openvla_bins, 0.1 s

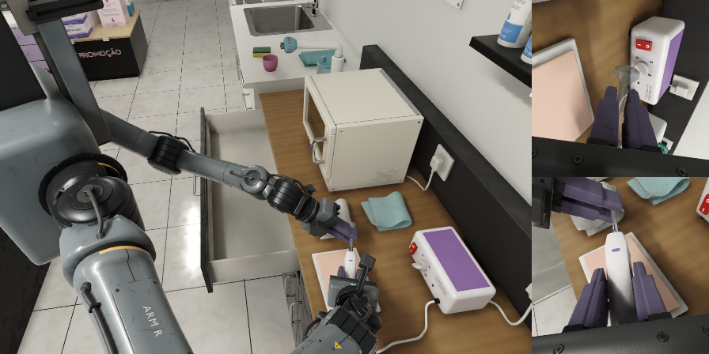R 195 228 801, 19 -13 97, 98 11 -17, 29. L 217 150 887, 83 50 25, 52 -53 -67, 11. Base. Camera 1700, -4 -73 -68

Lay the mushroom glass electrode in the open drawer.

128 128 128 128 128 128 0 129 125 131 128 128 128 0 128 128 128
